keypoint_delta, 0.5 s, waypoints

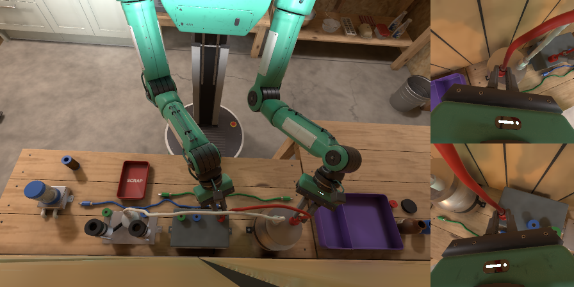R 71 729 125, 28 77 -57, -89 -1 -46, 16. L 303 669 109, -30 76 -57, -87 1 49, 16. Base. Camera 880, 6 89 45, 100 -7 0

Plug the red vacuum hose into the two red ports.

R501507500484502495513502510 L500509499513500495485500510 B500500500
